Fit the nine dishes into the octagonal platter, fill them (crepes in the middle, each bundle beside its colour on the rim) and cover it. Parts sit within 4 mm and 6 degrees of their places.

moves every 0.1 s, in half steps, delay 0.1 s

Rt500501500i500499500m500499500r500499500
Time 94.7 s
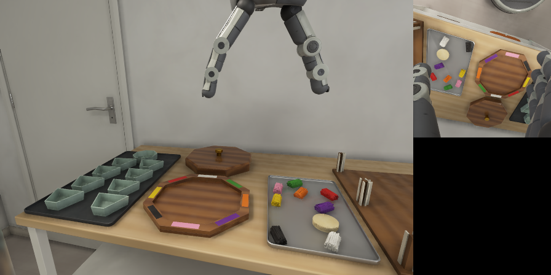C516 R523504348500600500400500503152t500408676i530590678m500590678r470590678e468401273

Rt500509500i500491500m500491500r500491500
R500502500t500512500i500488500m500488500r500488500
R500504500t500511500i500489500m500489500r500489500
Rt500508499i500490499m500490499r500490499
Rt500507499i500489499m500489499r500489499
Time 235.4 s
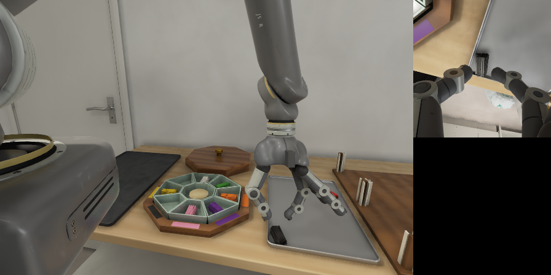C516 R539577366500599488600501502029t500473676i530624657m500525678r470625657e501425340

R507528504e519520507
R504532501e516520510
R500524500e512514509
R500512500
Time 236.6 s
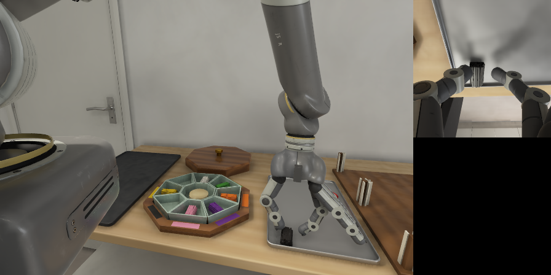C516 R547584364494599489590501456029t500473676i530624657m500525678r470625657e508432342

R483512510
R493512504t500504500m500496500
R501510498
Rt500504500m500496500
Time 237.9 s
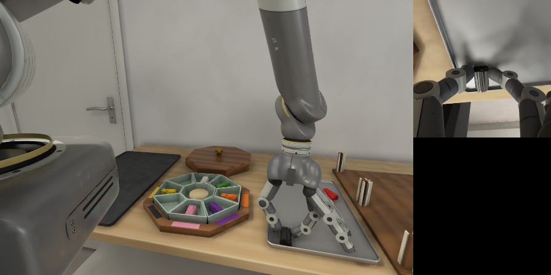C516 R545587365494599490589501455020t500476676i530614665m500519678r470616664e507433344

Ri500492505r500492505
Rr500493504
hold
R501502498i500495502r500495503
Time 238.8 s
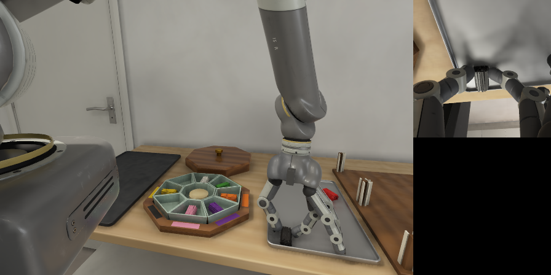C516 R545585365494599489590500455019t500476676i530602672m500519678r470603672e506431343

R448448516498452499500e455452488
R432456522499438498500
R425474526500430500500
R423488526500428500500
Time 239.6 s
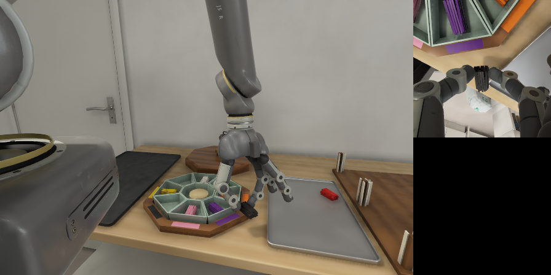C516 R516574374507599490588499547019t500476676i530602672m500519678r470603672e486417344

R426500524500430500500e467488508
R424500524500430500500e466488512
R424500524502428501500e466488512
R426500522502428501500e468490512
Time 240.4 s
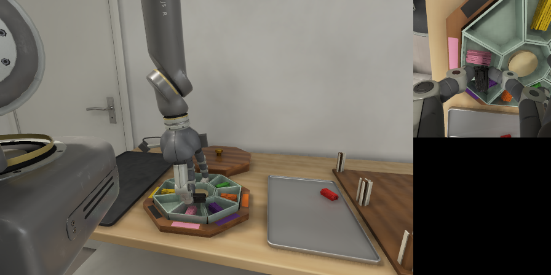C516 R483574385512599504496497600019t500476676i530602672m500519678r470603672e471413350

R430506521499434502500
R450506516499452502500
R473508509502472501500
R489506503502488501500
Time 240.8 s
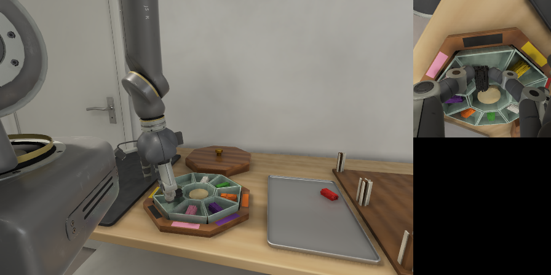C516 R470576389509599509454496589019t500476676i530602672m500519678r470603672e466413353

R496502501
hold
hold
hold
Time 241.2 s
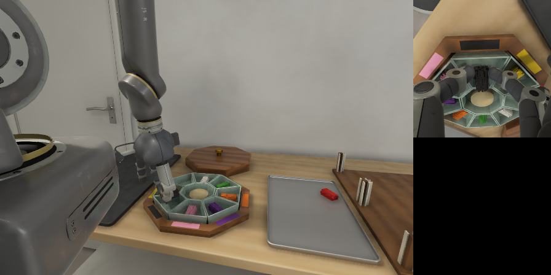C516 R469576390508599509452496587019t500476676i530602672m500519678r470603672e466413353

R499506502496498499500
R501512502493498496500
R503520503
R500524500
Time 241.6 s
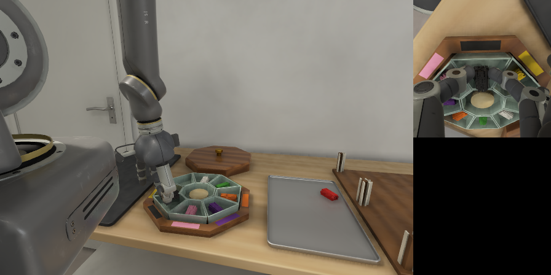C516 R469578390510599506451499587019t500476676i530602672m500519678r470603672e467416357

R498516499
R500508500m500496499
Rt500501500m500499500
R500500500498500499500t500499500m500501500
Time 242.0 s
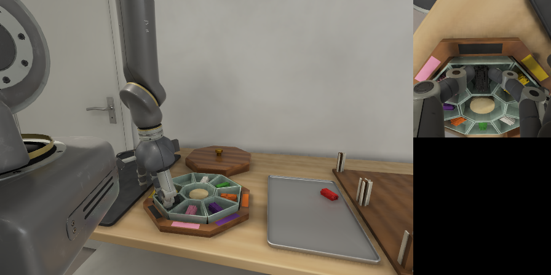C516 R469581390510599506451499587020t500476676i530602672m500519678r470603672e465417360

Rt500498500m500502500
R502500501
Rt500499500i500509495m500502500r500509495
Ri500513492r500515490
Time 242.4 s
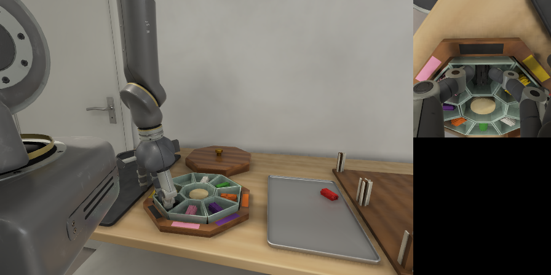C516 R469581390510599505451500587023t500475676i530602672m500521678r470603672e466417360

Ri500514491m500501500r500516489
Ri500512492r500513490
Ri500509493r500508493
Ri500508494r500505496
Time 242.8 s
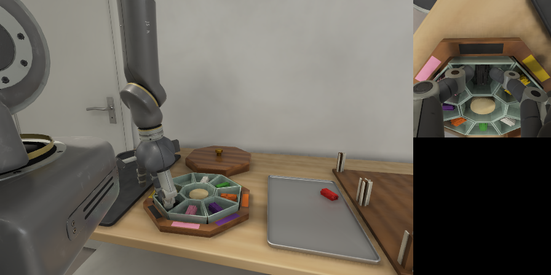C516 R469581390510599505451500587024t500475676i530619662m500522678r470621661e466417360

R500498500
R500486500r500502498
R504474499500498500500t500498500m500503500
R526472503500492500500
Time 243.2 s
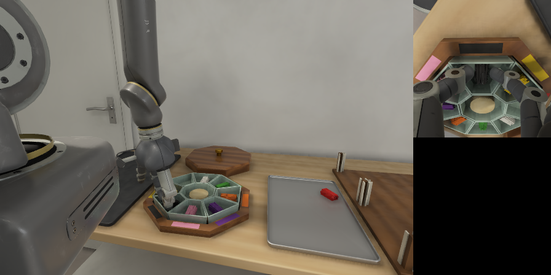C516 R469579390510599506451500587024t500475676i530625657m500522678r470624658e467415356

R548476506499484502500r500504496
R560480509497480503500r500505496
R572486510497478503500
R581492513497474505500
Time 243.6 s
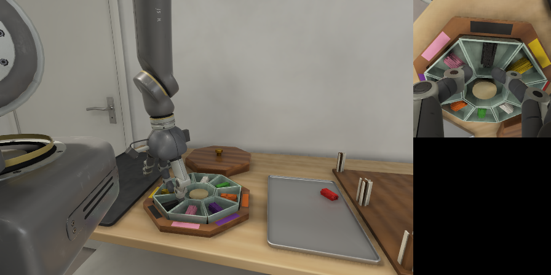C516 R480574392508600506440500580029t500473676i530625657m500525678r470623659e481415347

R589496515497470505500r500501499
R601498516497468503500
R607498517495466503500
R607498517495464503500
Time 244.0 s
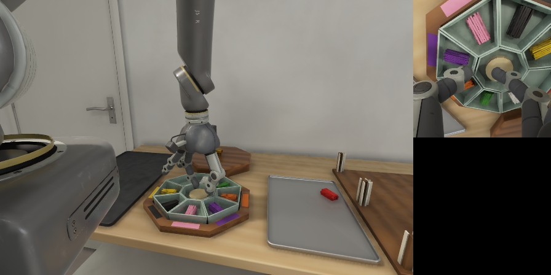C516 R501573395503600504423500564029t500473676i530625657m500525678r470625657e499422338

R607500517495464503500
R609500518495464503500e562550475
R609500518496464501500e556552482
R607500517496464501500
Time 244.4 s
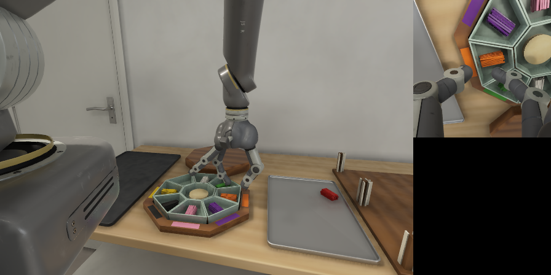C516 R525573399500600500409499541029t500473676i530625657m500525678r470625657e513433332

R607500517494464500500
R607500517494466498500
R607502519494466498500
R607502517494464498500
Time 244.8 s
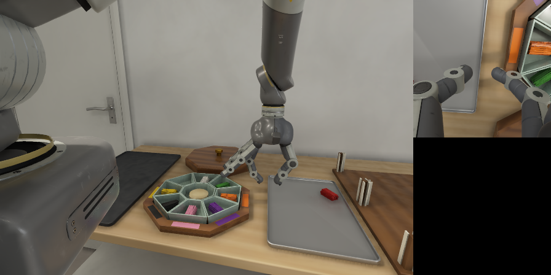C516 R549573403499600496401500515029t500473676i530625657m500525678r470625657e521445334

R607504517494464498500
R607504519494464498500e522566528
R605506519495464497500e520572534
R603510518495466497500
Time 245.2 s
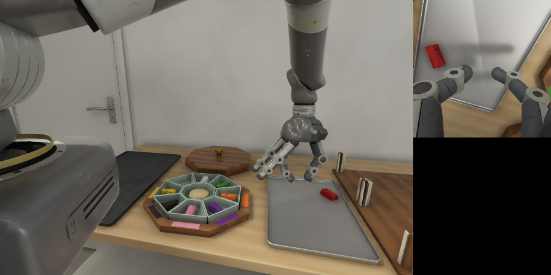C516 R573574407500600491401499487029t500473676i530625657m500525678r470625657e526460340

R587512516495472497500
R555514510497482495500
R528512505499490496500
R510504503
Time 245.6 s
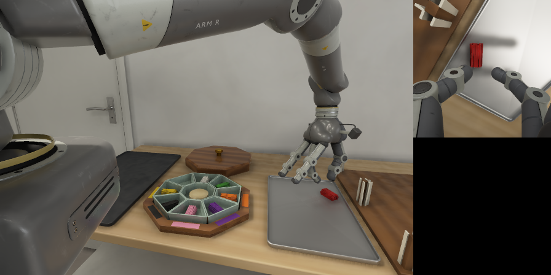C516 R588577409503599488405499470029t500473676i530625657m500525678r470625657e527472348

hold
hold
hold
R502508501
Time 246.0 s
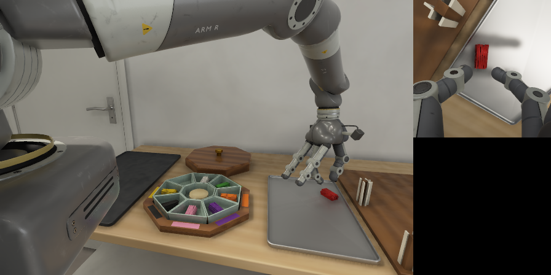C516 R589577410504599488405500469029t500473676i530625657m500525678r470625657e527472348

R502520499
R500532500500502500500
R502536501
R502532501
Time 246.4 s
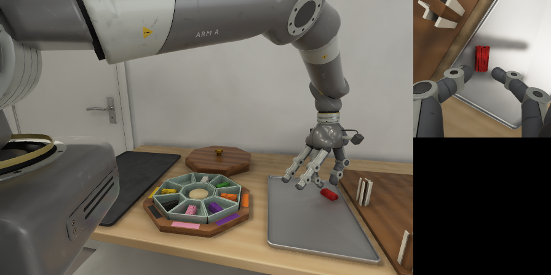C516 R589582410504599488405500470029t500473676i530625657m500525678r470625657e527477349

R500524500t500505500m500495500
R500514500m500494500
R500508500t500505500
Rt500505500m500494500
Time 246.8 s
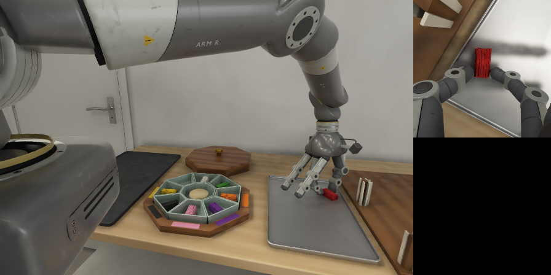C516 R590587410504599488405500470022t500476676i530625657m500521678r470625657e528479349

Rt500502499m500496498r500499501
Rt500504498i500496503m500493497r500495504
Ri500493506m500493497r500493506
Rt500506499i500492507m500492498r500493506
R499504498500500500500t500505499i500492506r500492506
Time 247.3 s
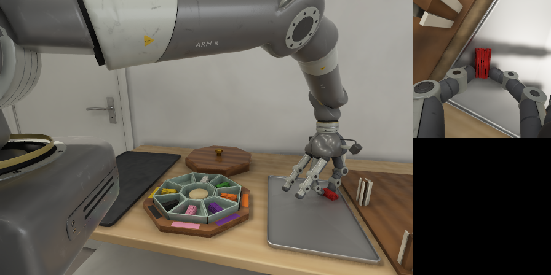C516 R590587410504599488405500470020t500477675i530620661m500520678r470620661e528479349

Ri500492506r500492506
Ri500495503r500492506
Ri500494504r500492505
hold
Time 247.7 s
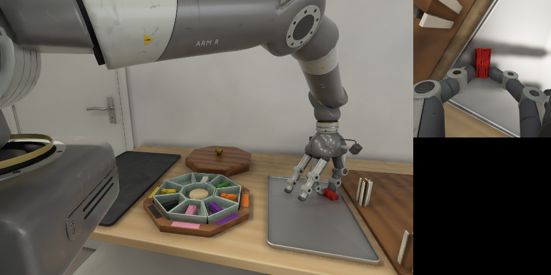C516 R590587409504599489405501470019t500477676i530612667m500520678r470612668e528479349

R498502499i500494504r500497502
Rr500496502
R500500500
R498490499
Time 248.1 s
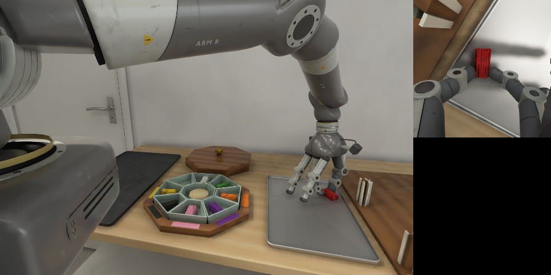C516 R590587409504599488405501470019t500477676i530606671m500520678r470604672e528479349

R494478500
R470460505500498500500
R440448509500496500500e492430482
R416456513499494502500e489430479
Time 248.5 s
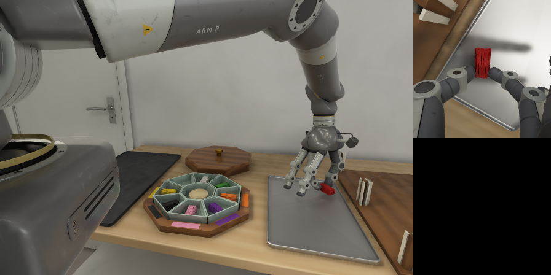C516 R583579411505599489405501468019t500477676i530605671m500520678r470603672e527468346

R403472514499494502500
R398484517499494502500
R396488519499492502500
R395494516499492504500
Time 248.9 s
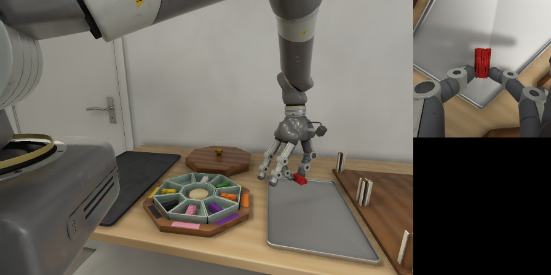C516 R561574414505599489407500463019t500477676i530605671m500520678r470603672e522455345

R397496517499494504500e480468507
R398498517499494502500e481474510
R397500517499494502500e478476513
R395500516499494502500e477478517
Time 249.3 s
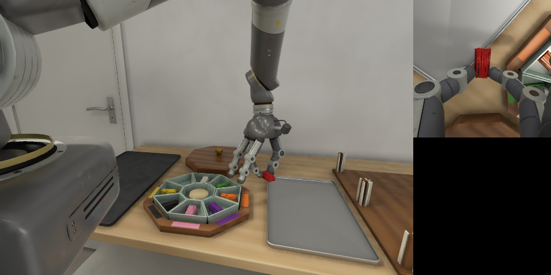C516 R538574418504599489409499459019t500477676i530605671m500520678r470603672e517448347

R397498517498492501500e476480521
R398500517497492503500
R398500517499494504500
R397500517499494502500
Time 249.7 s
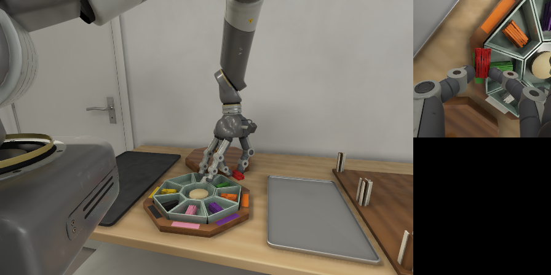C516 R515574421504599488411498454019t500477676i530605671m500520678r470603672e511444352

R395500516499492502500
R397502517499492502500e474496528
R399502515499494502500e474500530
R403504514499494502500e473500532
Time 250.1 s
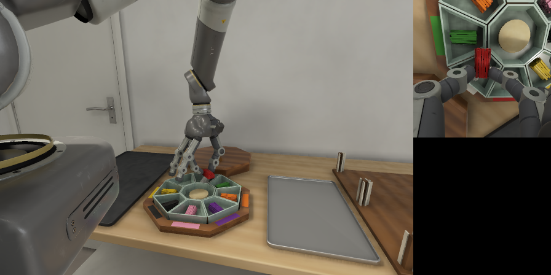C516 R492574425504599488414497449019t500477676i530605671m500520678r470603672e504442359

R412506514499494502500
R439508511499496502500
R467506506
R489502501
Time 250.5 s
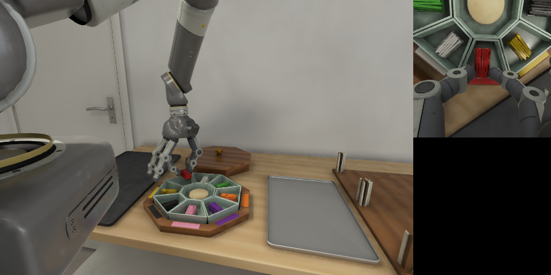C516 R478576427504599487416496447019t500477676i530605671m500520678r470603672e500443365

R498500499
hold
hold
R499508498503498497500
R499516498503498495500
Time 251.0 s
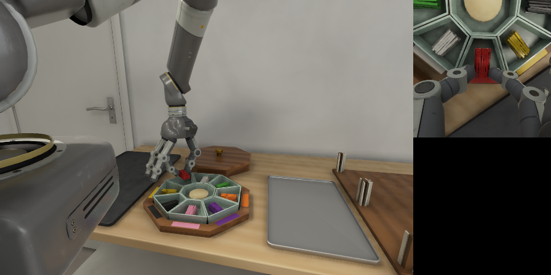C516 R477577427504599488416497446019t500477676i530605671m500520678r470603672e499443365

R499522498503500495500
R501526498
R500520500
R500512500t500504499m500494498
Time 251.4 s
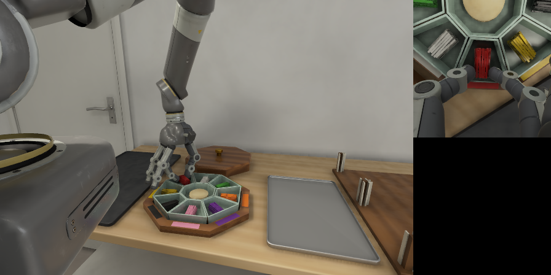C516 R477582427507599490416500446019t500477676i530605671m500520678r470603672e499445367

Rt500501500m500498500
Rt500499500m500501500
R500500500t500498500m500502500
hold
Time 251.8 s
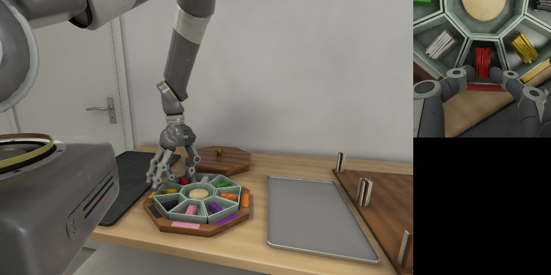C516 R477582426507599490416500446021t500476676i530605671m500521679r470603672e499445367

Rt500499500
hold
Rt500501500
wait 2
R500486500
R501470502t500496500m500503500
R510448517500502500500t500490500i500509494m500510500r500510494
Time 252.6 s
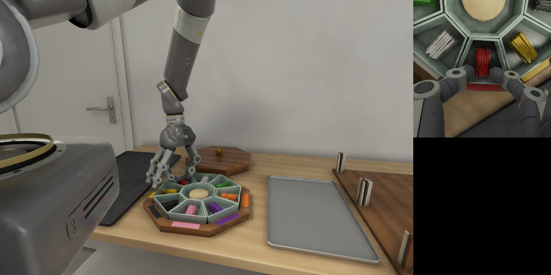C516 R477580427507599490416500446022t500476676i530605671m500522679r470603672e498443366

R524434535502504501500i500514490r500515490e503482480
R539444558503506503500i500514490r500516489
R549466575503506503500i500511491r500512491
R553484584503508503500i500507494r500508494
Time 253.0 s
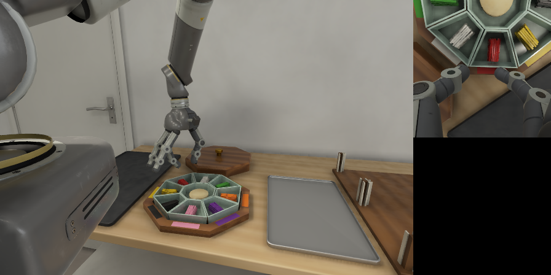C516 R484568436505600492414500449041t500467676i530618662m500531679r470618663e499443365

R555494584505508503500i500505496r500505496
R555498584506508502500
R557500585506508502500r500501499
R554502586506508502500
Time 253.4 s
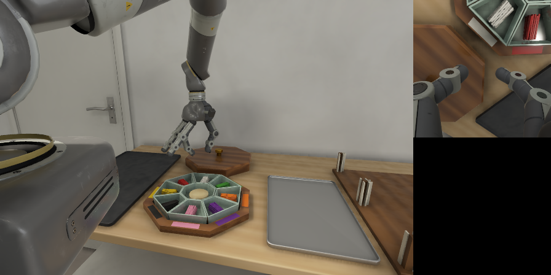C516 R495567455502600494411499454042t500466676i530625657m500532679r470624657e499454373

R555502584506508500500e492566537
R551504575506508500500
R546506570506506502500r500502498
R535508557506504500500
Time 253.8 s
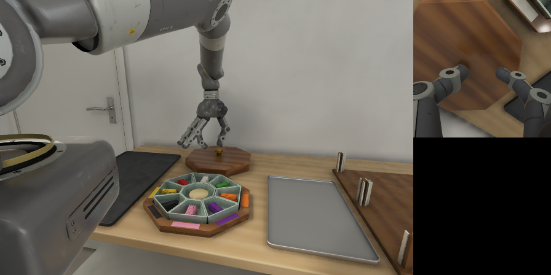C516 R507567473500600497409499460042t500466676i530624657m500532679r470623659e495470383

R523510537504504499500
R511506519r500503497
hold
R500500500502500499500
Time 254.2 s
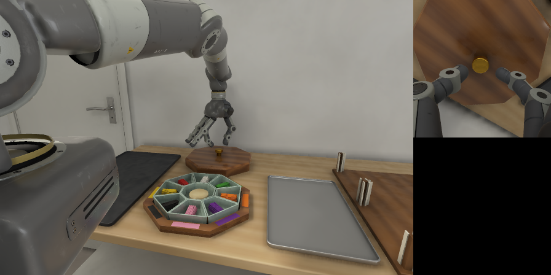C516 R511569480499600499408499461042t500466676i530624657m500532679r470623659e492477387

hold
hold
R499502502
R501512502
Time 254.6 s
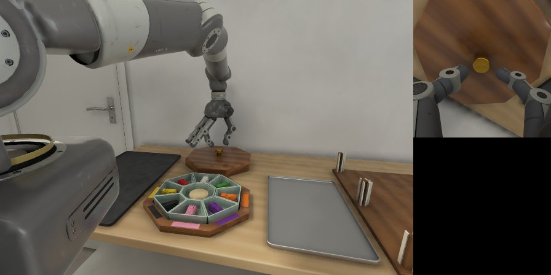C516 R511569480500600500408500461042t500466676i530624657m500532679r470622659e493476386

R502524501
R502534501
R500536500t500505500m500495500r500502498
R498528499t500506500m500494500
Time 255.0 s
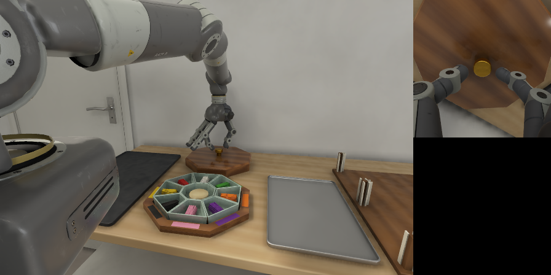C516 R512574480500600500408500462042t500466676i530624657m500532679r470622659e493480387

R500514500m500494500
Rt500506500m500494500
Rt500506500m500494500
R500500500t500506500m500499500
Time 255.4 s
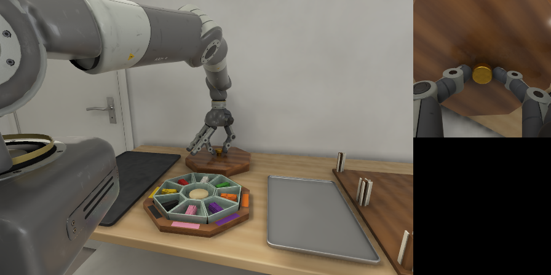C516 R512577480500600500408500462028t500473676i530624657m500525679r470621660e493481387

Rt500505498m500490497
Rt500515494i500497503m500474489r500499500
Rt500525489i500493506m500459480r500496503
R500498500t500527487i500491508m500457477r500493506
R500490500t500528487i500492507r500494505
